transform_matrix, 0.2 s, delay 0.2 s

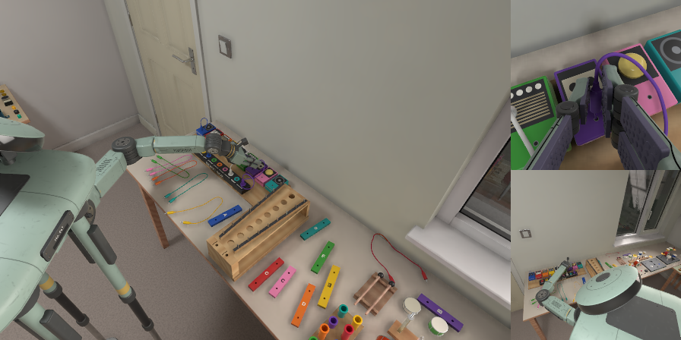R 707 -569 83, 30 -68 -67, -92 -40 0, 11. Base. Camera -392 -653 1108, 71 5 -70, 7 -100 -1
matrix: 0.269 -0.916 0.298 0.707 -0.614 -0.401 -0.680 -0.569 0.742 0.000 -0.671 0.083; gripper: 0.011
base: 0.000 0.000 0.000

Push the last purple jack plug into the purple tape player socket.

matrix: 0.275 -0.912 0.303 0.704 -0.612 -0.409 -0.677 -0.563 0.742 0.000 -0.671 0.078; gripper: 0.007
